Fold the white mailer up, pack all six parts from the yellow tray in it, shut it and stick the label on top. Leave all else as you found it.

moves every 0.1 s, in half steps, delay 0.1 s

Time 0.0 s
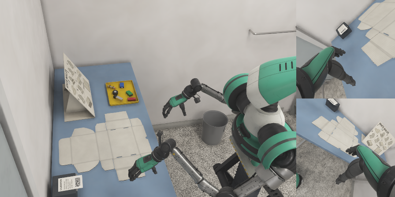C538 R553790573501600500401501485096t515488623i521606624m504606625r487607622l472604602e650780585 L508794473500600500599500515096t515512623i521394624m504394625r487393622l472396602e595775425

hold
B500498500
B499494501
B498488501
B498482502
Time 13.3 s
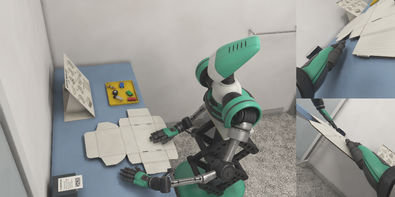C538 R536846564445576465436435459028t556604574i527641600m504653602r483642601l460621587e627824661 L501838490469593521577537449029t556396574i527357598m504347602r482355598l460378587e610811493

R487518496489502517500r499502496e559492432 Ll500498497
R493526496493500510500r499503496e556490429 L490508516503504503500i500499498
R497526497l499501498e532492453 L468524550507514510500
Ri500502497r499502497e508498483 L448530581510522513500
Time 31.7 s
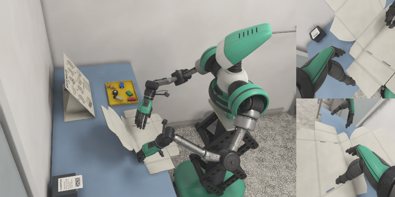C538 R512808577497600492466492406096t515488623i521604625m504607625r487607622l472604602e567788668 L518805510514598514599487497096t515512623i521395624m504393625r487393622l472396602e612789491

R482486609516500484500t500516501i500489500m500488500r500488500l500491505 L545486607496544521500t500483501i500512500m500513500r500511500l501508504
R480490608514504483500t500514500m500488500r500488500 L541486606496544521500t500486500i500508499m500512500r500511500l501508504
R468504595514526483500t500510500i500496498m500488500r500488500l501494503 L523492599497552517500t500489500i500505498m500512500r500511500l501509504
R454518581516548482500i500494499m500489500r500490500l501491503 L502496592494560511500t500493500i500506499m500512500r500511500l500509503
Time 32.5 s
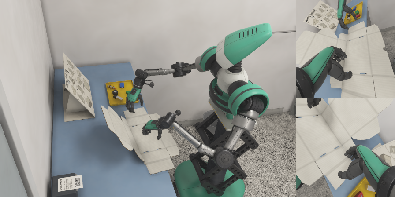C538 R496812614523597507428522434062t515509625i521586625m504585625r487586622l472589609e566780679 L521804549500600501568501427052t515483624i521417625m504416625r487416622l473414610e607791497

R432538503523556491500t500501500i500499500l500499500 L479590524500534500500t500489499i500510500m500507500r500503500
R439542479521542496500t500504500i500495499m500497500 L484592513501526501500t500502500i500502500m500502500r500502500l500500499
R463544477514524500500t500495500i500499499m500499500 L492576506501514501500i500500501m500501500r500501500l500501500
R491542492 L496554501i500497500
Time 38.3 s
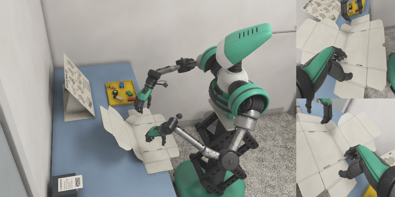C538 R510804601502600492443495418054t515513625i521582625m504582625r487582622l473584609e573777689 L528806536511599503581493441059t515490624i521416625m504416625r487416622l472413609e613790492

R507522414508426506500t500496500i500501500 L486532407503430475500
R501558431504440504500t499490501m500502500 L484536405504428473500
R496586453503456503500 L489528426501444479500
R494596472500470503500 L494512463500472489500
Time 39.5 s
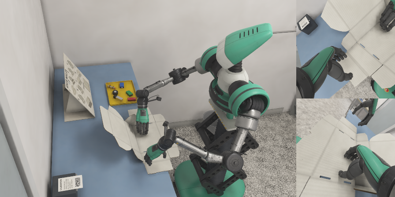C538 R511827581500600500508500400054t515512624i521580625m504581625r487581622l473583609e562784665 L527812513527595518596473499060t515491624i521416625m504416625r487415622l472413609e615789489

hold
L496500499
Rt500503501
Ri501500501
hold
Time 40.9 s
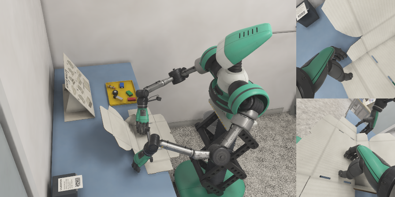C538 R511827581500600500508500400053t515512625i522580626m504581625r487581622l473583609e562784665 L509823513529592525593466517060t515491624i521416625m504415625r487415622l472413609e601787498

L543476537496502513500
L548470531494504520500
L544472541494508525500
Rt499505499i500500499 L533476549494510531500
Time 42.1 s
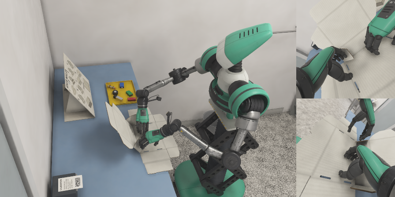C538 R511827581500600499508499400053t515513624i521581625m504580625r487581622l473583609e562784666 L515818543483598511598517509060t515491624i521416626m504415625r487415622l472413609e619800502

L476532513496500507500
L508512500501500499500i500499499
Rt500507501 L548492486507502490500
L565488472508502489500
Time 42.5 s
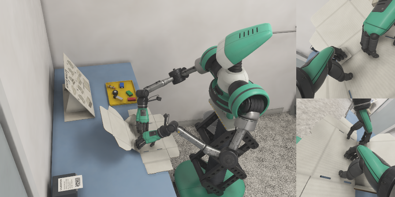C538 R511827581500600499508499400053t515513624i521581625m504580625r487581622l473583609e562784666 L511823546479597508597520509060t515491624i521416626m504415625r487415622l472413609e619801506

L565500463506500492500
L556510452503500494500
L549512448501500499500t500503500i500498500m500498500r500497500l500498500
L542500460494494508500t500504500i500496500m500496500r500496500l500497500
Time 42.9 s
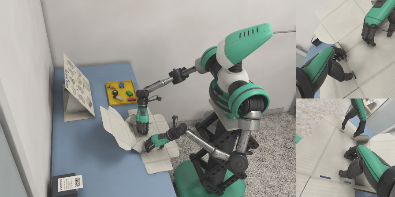C538 R511827581499600500508500400052t515513625i521580625m504581625r487581622l473583609e562784665 L525822539484598512598515510060t515491624i521415625m504415625r487415622l472413609e630800498

L538488482487488521500t500502500i500498500m500498500r500498500l500498500
Rt500507499 L538478515480480534500t500506500i500494500m500494500r500494500l500495498
Ri500501500 L541474544476476544500t500502500i500499500m500498500r500498500l500499500
L551474565477478548500t500507500i500494500m500493500r500493500l500495498e582528576
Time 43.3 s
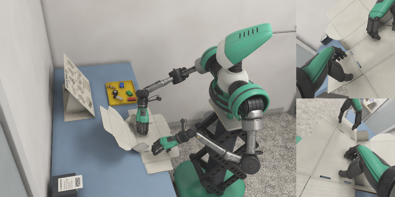C538 R511827581500600500508500400052t515513625i521580625m504580625r487581622l473583609e562784665 L533820535470595503594529515068t515494624i521412625m504412625r487411622l472409609e644799497

Ri501501500 L564478578480484548500t500509500i500492500m500492500r500492500l500492497e588516573
L575482589485492547500e589502563
Rt501507500m499499500 L579492593489498542500e576492551
L562530579493500533500e547492530
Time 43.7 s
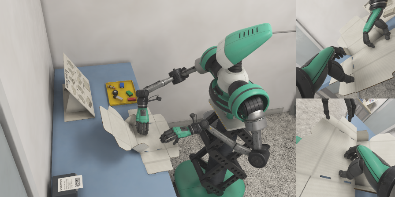C538 R511827581500600500508500400052t515513624i521580625m504581625r487581622l473583609e562784666 L545815549441579485577561520086t515504624i521403625m504403625r487402622l472403606e662803511

L534564556494500523500
Rm500499500 L484554524
Ri500499501 L443516500500502503500
L445478490
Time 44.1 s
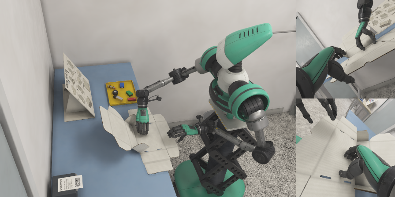C538 R511827581499600500508500400052t515513624i522581625m504581625r487581622l473583609e562784666 L550822561428566481564575517089t515505624i521402625m504402625r487401622l473403606e664804517

L467454493
Rt501506499i499499500 L479444496500500497500t501497501
L475444494501500496500t502494502
Rm500501500 L463448492503500494500t503491502
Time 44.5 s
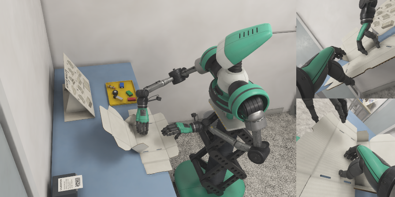C538 R511827581499600499508499400051t515514624i521581626m504580625r487581622l473583609e562784666 L544815560428567482565574516095t513511623i521402625m504402625r487401622l473403606e662805519

L456454490503500494500t503489503
Rt501505500 L448462487501498493500t504488503
Ri501498500 L442474487503500492500t503493502i500504500m500503500r500502500l500502501
L439490487501500493500t502491502i499503501m500502500r500506500l500504502
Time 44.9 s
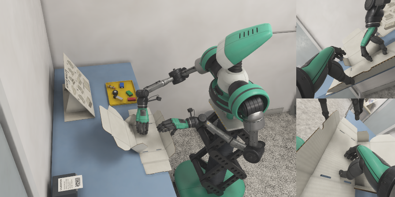C538 R511827581499600499508499400052t515514624i520581626m504581625r487581622l473583609e562784666 L537807558432571483569571517092t513509623i521402625m504402625r487401622l473403606e656808522

L442504487501500496500t502480503i499508501m500504500
Rt501504501 L448516487t502479503i499507501m500503500
Ri501497500 L463518492t501489501i500503500m500502500r500502500e476500496
L507506501500500503500t501497500i500498500m500499500e510498493
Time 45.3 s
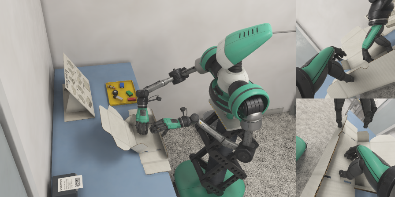C538 R511827581499600499508499400051t515515624i521581625m504581625r487581622l473583609e562784666 L526807555435574484572567518077t514499625i521409626m504406625r487407622l473406608e646810524

Ri501498500 L552496513t502497500i500499500m500501500l500501500e545494494
Rt502503500 L576506520t503498500r500503500l500502501e566490493
Rt503503500 L576516517500502497500
Rt503502500 L555514498501518484500t501500500i500500499r500501500l499500500
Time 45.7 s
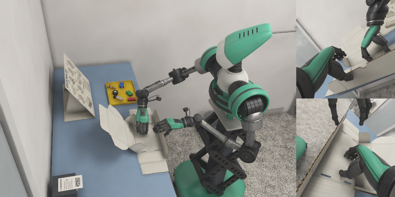C538 R510827581499600500508500400050t514515625i521580625m504581625r487581622l473583609e562784665 L536808557434573484571568518073t514495625i521409626m504407625r487409622l473408608e656807522

L530500479504536470500t500506499i500496499m500497500r500495500l500496498e505472407
Rt503501500 L510484467504546465500t500513499i500489499m500491500r500489500l500492497e466464376
L503476466506548463500r500489500l500489495e442452369
Rt504501500i500499500 L497474469504548462500t500504499i500498500m500498500r500496499l499494497e432438373
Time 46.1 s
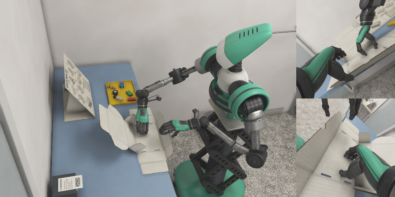C538 R510827581499600500508500400050t514515624i521580625m504581625r487581622l473583609e562784665 L542808555445583498583555503082t515501625i521404626m504404625r487405622l473407608e656803507

Rt504501501 L491476472501548462500t500504499i500497500m500496500r500495499l499494497e423424384
L486476472500548463500t500505498i501495499m500494500r500494500l499494497
L486482477501538470500m500494500
Rt504500500i499500500 L491488489t500503499
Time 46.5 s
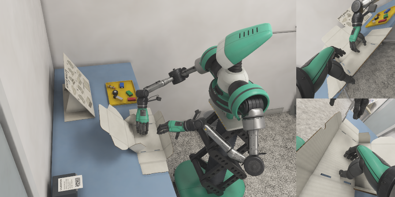C538 R510827581499600500508500400051t514515624i522579625m504581625r487581622l473583609e562784665 L542804550470595514591532473096t515509624i521396625m504396625r487396621l472399604e641789483

L497496497
Rt504500500
Ri500501500
Rt505499501i500501500m501499500
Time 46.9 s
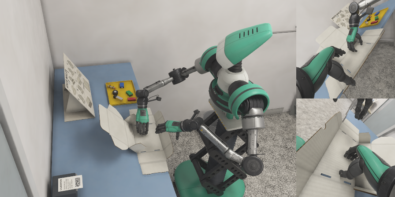C538 R511827581499600500509500400051t514514624i521579625m504581625r487581622l473583609e562784665 L542802548478596517590527466096t515512623i521396625m504394625r487393622l472396602e637785480

hold
L493502499500506497500
L472500494497528486500
Rt506498500 L449494489496552476500
Ri500501500 L436492479503568480500e404482506
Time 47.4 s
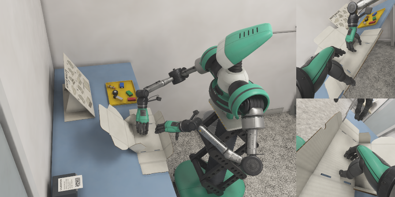C538 R511827581499600500508500400050t514515624i521580625m504580625r487581622l473583609e562784665 L540802548483597517588523459096t515512623i521396625m504394625r487393622l472396602e634783479

Ri500502500 L436494473517574491500e422498521
Rt506498501 L443498472540566508500e449518534
Ri499502501m499501500 L448498473557548517500
L467502482544526513500
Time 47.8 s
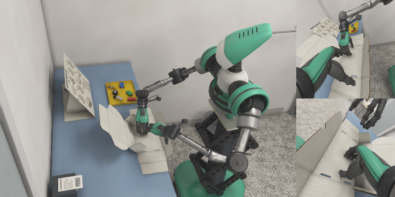C538 R510827581499600500509500400051t515514624i521580625m505580625r487581622l473583609e562784665 L529801544501595532560525424096t515512623i521396625m504394625r487393622l472396602e617782482

hold
Ri500502500
Rt506498500 L499502501500498500500
Ri500502500
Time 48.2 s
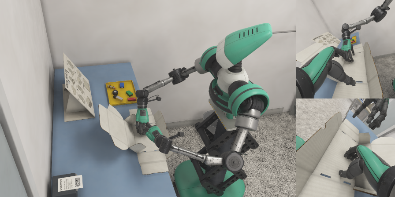C538 R510827581499600499509500400051t515514625i521580626m504581625r487581622l473583609e562784665 L525801542500587549549543424096t515512623i521396625m504394625r487393622l472396602e614786486

Rt506497500i500502500 L497500500500500500500
hold
Rt506497501
Lt504498501i500497499
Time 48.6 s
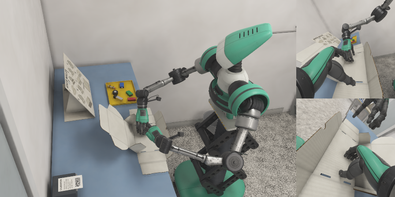C538 R510827581499600499509499400051t515514624i521580625m504581625r487581622l473583609e562784665 L525801542500587549549543424096t515512623i521396625m504394625r487393622l472396602e615786486

Lt529480503i501488495m500493499r500497499
Rt506496501 Lt555450492i503473484m500482496r499488496l498496498
Lt555423472i504468477m500469489r497476489l494491493
Lt522411455i504477481m501463480r496473484l491485487
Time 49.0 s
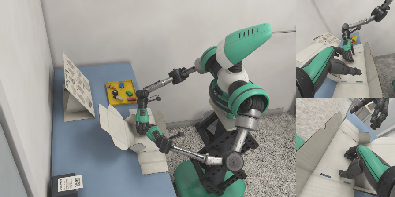C538 R510827581499600500509500400051t515514625i521580625m504581625r487581622l473583609e562784665 L525801542500587549549543424088t558482622i523378616m504381623r487385619l471394601e614786486

Lt489430459m501476485r496476481l491485485
Li501493493m500488490
Rt506495500 Lt486486493i500498497m500495495r499495496l497496496
Lt494496498i499511505m500505504r500503503l498497497
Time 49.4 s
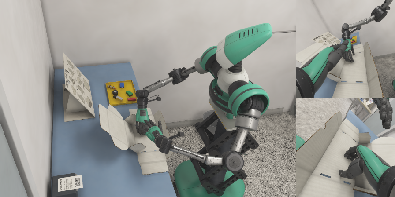C538 R510827581499600500509500400051t515514625i521580625m504581625r487581622l473583609e562784665 L525801542500587549549543424030t561400577i526361603m504350606r482358600l462381590e614786486

Lt501501502i498536511m500529514r502520513l500507504
Lt503504503i498548505m500552512r503543513l504525511
Lt504503502i498542494m500554500r504551504l506543506
Lt503503502i499523492m500536493r502540495l506539498
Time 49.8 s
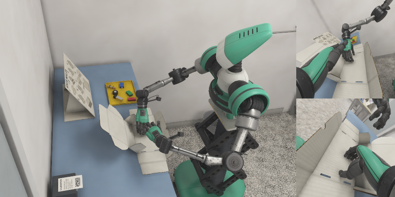C538 R510827581499600500509500400052t515514624i521580625m504581625r487581622l473583609e562784665 L525801542500587549549543424000t561401578i524404612m504391619r485390615l464397598e614786486

Lt502502501r501520493l503523494
Ri500503501 Li500503498m500505498
Lt501502500i500501499r500504497l501504497
Rt506495501 L482512504500504497500t501501500
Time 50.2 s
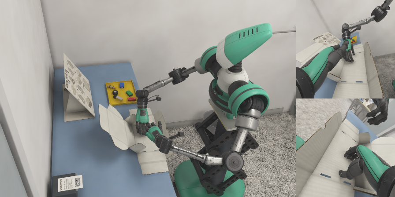C538 R510827581499600499509499400052t516513624i521580626m504581625r487581622l473583609e562784665 L525801542500587549549543424000t564403580i523419605m504415612r487419607l468429594e615786486

Ri500503500 L446534511501514493500
L422548519504522490500
L421546520504522490500
Rt504496500 L428542519501518490500
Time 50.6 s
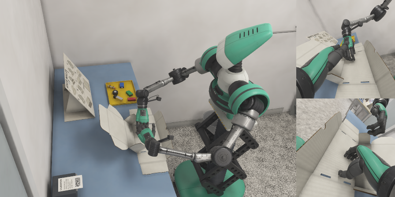C538 R510827581499600500508500400053t516512625i521580626m504581625r487581622l473583609e562784665 L514808544510585551543543420000t564404579i523420605m504415611r486422606l469431591e602785494

Rt503497500 L445542516500516492500
L463546514500514494500
L492548511500508497500
Rt503497501 L518548507
